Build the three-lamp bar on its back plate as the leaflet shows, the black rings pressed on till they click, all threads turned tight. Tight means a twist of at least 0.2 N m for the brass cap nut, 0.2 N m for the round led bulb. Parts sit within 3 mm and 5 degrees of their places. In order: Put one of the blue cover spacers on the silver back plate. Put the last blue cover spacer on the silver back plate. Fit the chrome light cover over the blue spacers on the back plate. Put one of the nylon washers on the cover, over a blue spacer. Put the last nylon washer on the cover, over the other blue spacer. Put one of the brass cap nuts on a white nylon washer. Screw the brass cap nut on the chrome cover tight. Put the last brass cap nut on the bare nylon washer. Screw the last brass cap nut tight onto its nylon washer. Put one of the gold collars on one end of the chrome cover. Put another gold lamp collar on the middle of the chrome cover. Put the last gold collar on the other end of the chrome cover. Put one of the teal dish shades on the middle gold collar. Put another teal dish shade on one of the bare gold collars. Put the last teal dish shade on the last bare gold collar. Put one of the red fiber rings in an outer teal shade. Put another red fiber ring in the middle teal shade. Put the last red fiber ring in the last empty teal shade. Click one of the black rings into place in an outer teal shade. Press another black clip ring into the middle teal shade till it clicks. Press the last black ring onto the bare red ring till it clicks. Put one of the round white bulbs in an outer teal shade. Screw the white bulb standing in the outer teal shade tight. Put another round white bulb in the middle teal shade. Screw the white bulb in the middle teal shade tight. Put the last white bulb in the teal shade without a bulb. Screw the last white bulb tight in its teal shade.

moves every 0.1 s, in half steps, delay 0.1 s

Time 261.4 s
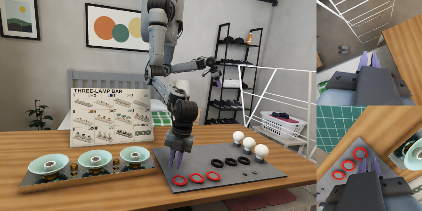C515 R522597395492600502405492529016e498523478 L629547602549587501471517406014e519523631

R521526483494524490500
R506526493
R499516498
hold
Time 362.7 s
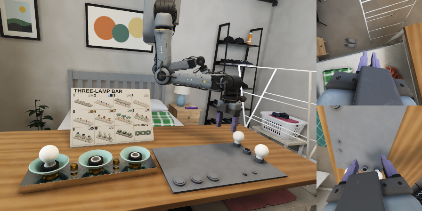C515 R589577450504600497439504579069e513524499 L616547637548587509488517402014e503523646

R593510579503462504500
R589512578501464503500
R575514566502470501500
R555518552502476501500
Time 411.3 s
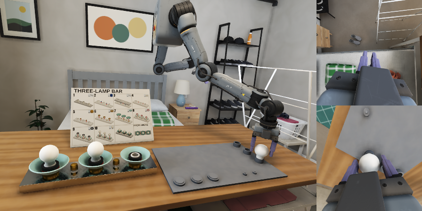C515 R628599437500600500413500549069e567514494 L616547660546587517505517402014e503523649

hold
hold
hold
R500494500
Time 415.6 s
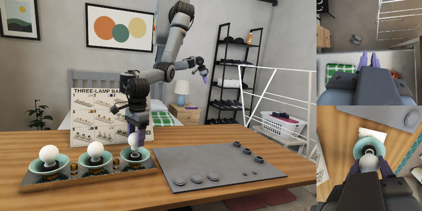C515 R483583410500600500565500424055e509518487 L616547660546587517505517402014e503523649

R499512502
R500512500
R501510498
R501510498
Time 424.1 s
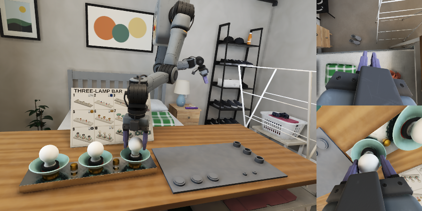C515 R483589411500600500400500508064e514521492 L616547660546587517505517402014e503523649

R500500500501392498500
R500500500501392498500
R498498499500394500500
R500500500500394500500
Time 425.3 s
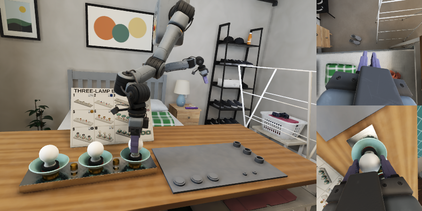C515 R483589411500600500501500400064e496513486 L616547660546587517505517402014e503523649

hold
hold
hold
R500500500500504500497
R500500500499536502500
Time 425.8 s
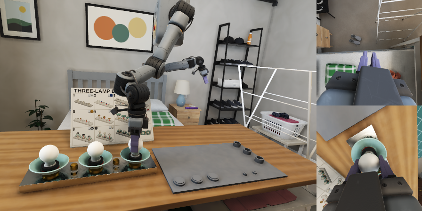C515 R483589410500600501501501400055e496513486 L616547660546587517505517402014e503523649

R500500500499576502500
R500500500498598499500e551524514
R500500500498604499500
R501500498500604500500
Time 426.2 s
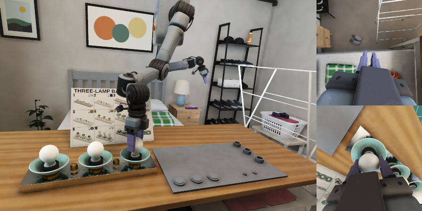C515 R483589411500600500455500411055e503517488 L616547660546587517505517402014e503523649

R501500498500604500500
R501500498500604500500
R500500497500604500500
R500500497498604499500
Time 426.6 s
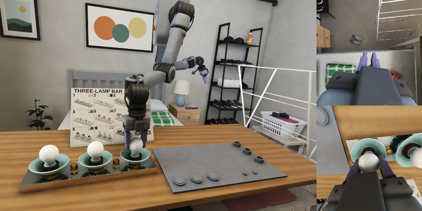C515 R483589411500600501405500469055e511520491 L616547660546587517505517402014e503523649

R500500497498604499500
R498500496500604500500
R498500496500604500500
R498500496497604500500
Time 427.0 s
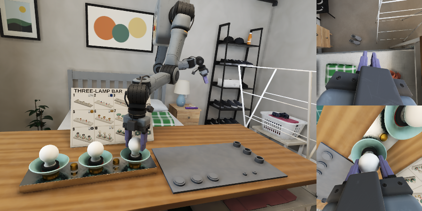C515 R484589411500600501411500545055e517521493 L616547660546587517505517402014e503523649

R498500496497604500500
R498500496499604502500
R495500497500604500500
R495500497498604499500
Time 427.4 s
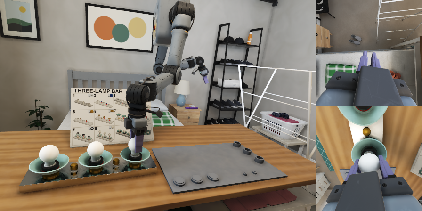C515 R484589411500600501469499595055e520522493 L616547660546587517505517402014e503523649

R495500497499604502500
R494500498499604502500
R494500498499604502500
R494500498499604502500e506496485
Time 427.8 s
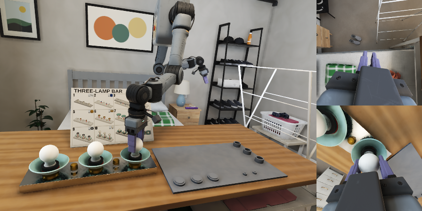C515 R484589411501600500545499589055e522521490 L616547660546587517505517402014e503523649

R496500499499604502500
R494500501499604502500
R494500501502604501500
R494500501502604501500
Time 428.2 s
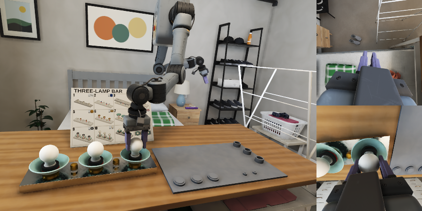C515 R484589410501600499595499531055e525520485 L616547660546587517505517402014e503523649

R496500499500602503500
R497500500499602502500e518484464
R497500500500602500500
R497500500500604500500
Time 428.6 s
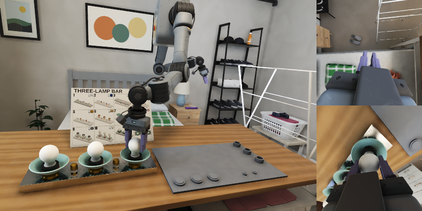C515 R484589410500600499589500455055e528517477 L616547660546587517505517402014e503523649

R497500500500602500500
R497500500500602500500e522474459
R499500502500600500500
R500500500500566500500
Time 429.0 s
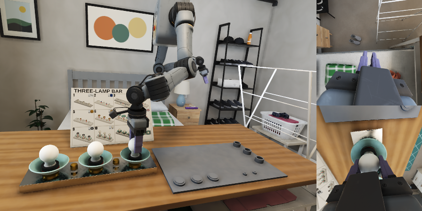C515 R483589410500600500540500408055e534511467 L616547660546587517505517402014e503523649

R500500500500524500500
R500500500500504500500
hold
R500500500500500500509
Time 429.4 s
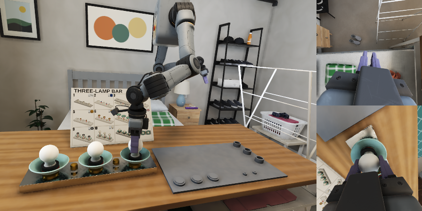C515 R483589411500600500501500400055e536509464 L616547660546587517505517402014e503523649

hold
hold
hold
hold
hold
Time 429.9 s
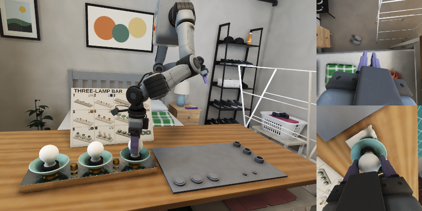C515 R483589411500600500501500400064e536509464 L616547660546587517505517402014e503523649

R500500500500496500500
R500500500500462500500
R500500500500420500500e480524532
R499500502500398500500
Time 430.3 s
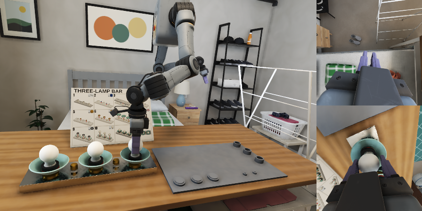C515 R483589410500600500513500401064e535509465 L616547660546587517505517402014e503523649

R499500502500394500500
R500500497500394500500
R500500500500392500500e474524547
R500500500500394500500
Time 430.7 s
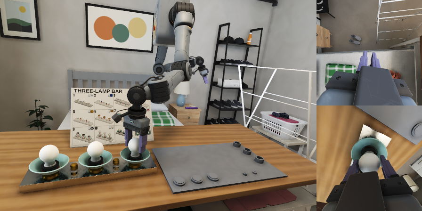C515 R483589410499600500586500449064e529515474 L616547660546587517505517402014e503523649

R499502502498394499500
R501500498500394497500
R500500500500394500500
R500500500498394499500
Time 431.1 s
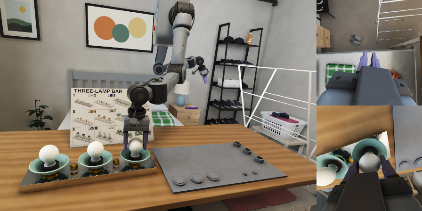C515 R483589410500600500596500527064e525519483 L616547660546587517505517402014e503523649

R500500500498394499500
R498498499498394499500
R500500500500394500500
R500500500500394500500
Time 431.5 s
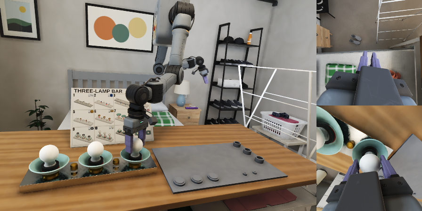C515 R483589410500600500554500584064e522521489 L616547660546587517505517402014e503523649

R500500500500394500500
R500500500498394499500
R500500500500394497500
R500500500501394498500
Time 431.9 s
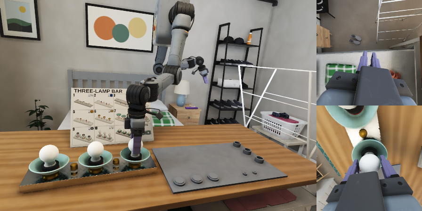C515 R483589410500600500476500597064e520522492 L616547660546587517505517402014e503523649

R498500499500394500500
R500500500500394500500
R502500501500394500500e478496497
R500500500500394500500
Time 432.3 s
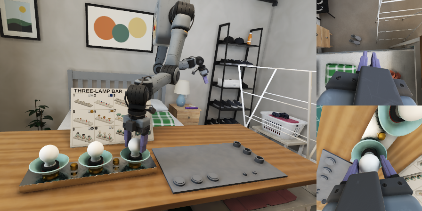C515 R484589410500600501408499539064e517522493 L616547660546587517505517402014e503523649

R497500500501394498500
R500500500501394498500
R501500498500394497500
R501500498498394499500
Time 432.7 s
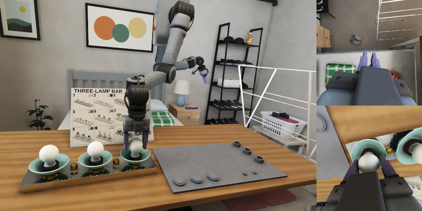C515 R483589411499600501405500469064e511520491 L616547660546587517505517402014e503523649

R500500500500394500500
R499500502500394500500
R498498499501398498500
R500500500501432498500
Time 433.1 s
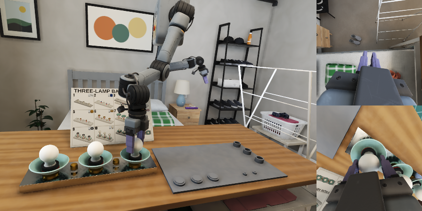C515 R483589410499600500458499409064e503517489 L616547660546587517505517402014e503523649

R500500500500474500500
hold
hold
R498500499500502500489
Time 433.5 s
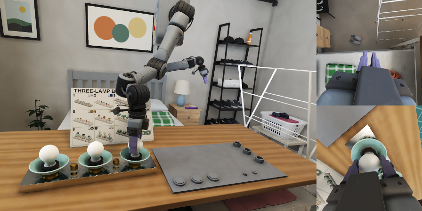C515 R483589411499600500488500401064e498515487 L616547660546587517505517402014e503523649

R500500500
hold
hold
R501500498500502500500
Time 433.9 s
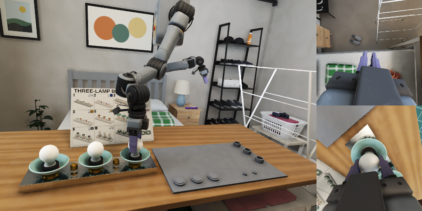C515 R483589411499600500487500401056e498515487 L616547660546587517505517402014e503523649

R501500498500536500500
R501500498500580500496
R501500498498604499500
R500500497498608499500
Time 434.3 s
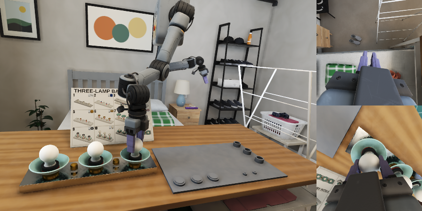C515 R483589411499600500459500409056e502516488 L616547660546587517505517402014e503523649

R500500497500608500500
R500500497500608500500
R500500497498610499500
R500500497498610499500
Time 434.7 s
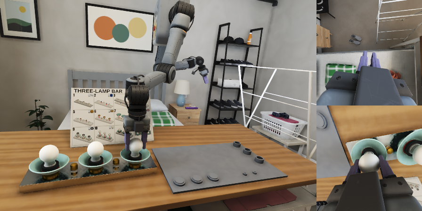C515 R483590411500600501406500467056e511520491 L616547660546587517505517402014e503523649

R498500496498610499500
R498500496500608500500
R498500496500608500500
R498500496499608502500
